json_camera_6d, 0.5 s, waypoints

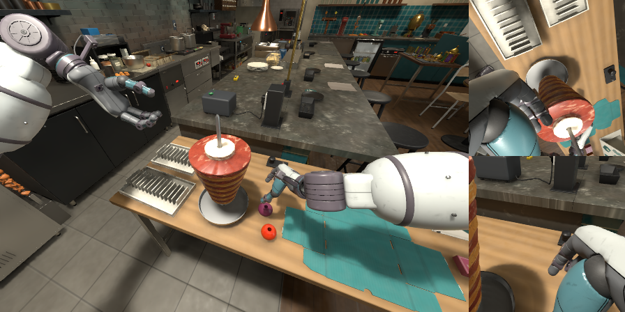R 121 121 613, -47 57 68, 30 -62 73, 52, tips 21 9 153, 21 107 155, 9 54 93. L -226 -139 445, 98 18 -8, 8 -74 -67, 43, tips 22 -26 153, 30 -89 155, 6 -89 155. Base. Head 6 41. Camera 624, 0 -75 -66
{"right": {"position": [0.121, 0.121, 0.613], "rotation": [-0.828, -0.548, -0.118, 0.304, -0.616, 0.727], "gripper": 0.052, "thumb": [0.021, 0.009, 0.153], "index": [0.021, 0.107, 0.155], "middle": [0.009, 0.054, 0.093]}, "left": {"position": [-0.226, -0.139, 0.445], "rotation": [0.182, -0.648, 0.740, 0.078, -0.741, -0.667], "gripper": 0.043, "thumb": [0.022, -0.026, 0.153], "index": [0.030, -0.089, 0.155], "middle": [0.006, -0.089, 0.155]}, "base": [0.000, 0.000, 0.000], "head": [0.101, 0.720]}

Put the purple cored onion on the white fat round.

{"right": {"position": [0.134, 0.185, 0.637], "rotation": [-0.796, -0.605, -0.021, 0.431, -0.592, 0.681], "gripper": 0.052, "thumb": [0.021, 0.008, 0.153], "index": [0.021, 0.108, 0.155], "middle": [0.009, 0.054, 0.093]}, "left": {"position": [-0.225, -0.139, 0.445], "rotation": [0.182, -0.647, 0.740, 0.078, -0.741, -0.667], "gripper": 0.043, "thumb": [0.021, -0.026, 0.153], "index": [0.030, -0.089, 0.155], "middle": [0.006, -0.089, 0.155]}, "base": [0.000, 0.000, 0.000], "head": [0.103, 0.720]}
